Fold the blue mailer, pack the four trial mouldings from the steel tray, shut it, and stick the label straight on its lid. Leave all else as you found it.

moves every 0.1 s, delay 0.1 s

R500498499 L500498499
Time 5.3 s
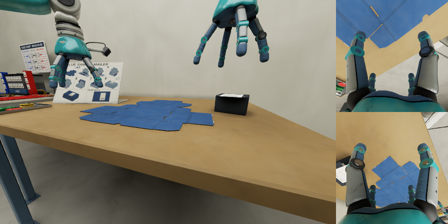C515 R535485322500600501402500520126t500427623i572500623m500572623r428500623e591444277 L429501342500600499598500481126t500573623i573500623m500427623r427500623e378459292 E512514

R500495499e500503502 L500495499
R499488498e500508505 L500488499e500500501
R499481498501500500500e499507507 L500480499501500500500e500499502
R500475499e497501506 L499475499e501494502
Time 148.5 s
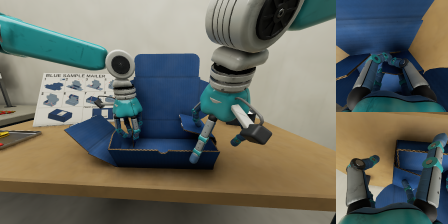C514 R528528313512586550427473563074t500457623i593500611m500544624r410500614e589459295 L468542336501599513433491574005t500497620i509500622m500478626r486500628e406474295 E500514

R502503509
R502503516499499498500
R502502523498499498500m500499500e501500500
R502502528498500499500i502500498e501500500
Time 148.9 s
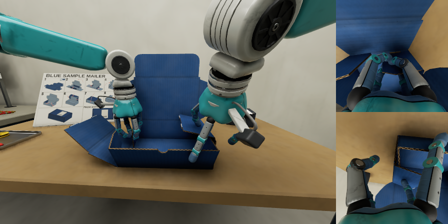C514 R528528318512585551426474562070t500457623i594500611m500541623r410500614e589459295 L468543336501599513433491574006t500497620i509500622m500478626r486500628e406474295 E500514

R502501522e500501500
Rm500502501e501502500
R502501505i503500498m500503501
Rm500503501
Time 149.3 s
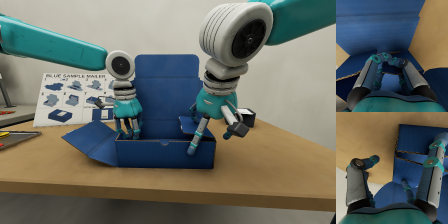C514 R528528323512585551426474562070t500457623i594500610m500541623r410500614e590459295 L468542337501599513433491574005t500497620i509500622m500478626r486500628e406474295 E500514

R500501504499501499500i503500497m500504501
R496502503496500501500
R491504504492499503500i500500499m500504501
R491506504491498504500i500500501
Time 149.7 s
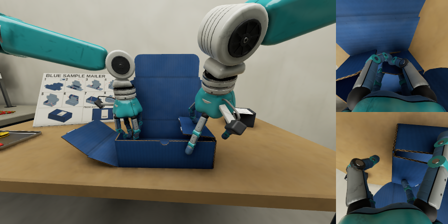C514 R526529323510588546426476563072t500457623i597500608m500542623r410500614e590460295 L468542336501599513433491574006t500497620i509500622m500478626r486500628e406474295 E500514

R492508504491497505500m500503500
R494509503491498506500
R494510503491498506500
R494511502489498506500i499500501
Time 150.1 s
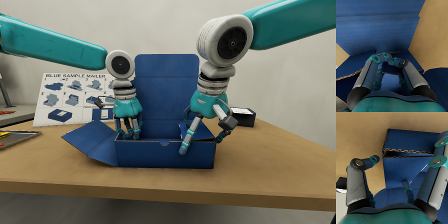C514 R523533324501594535426478563075t500457623i597500608m500545623r410500614e591464295 L468542336501599513433491574005t500497620i509500622m500478626r486500628e406474295 E500514

R494512500487498506500
R496512499486499504500m500499500
R497510498486500500500m500500499r494500495
R498506499491501499500t500506499i498500502m500492499
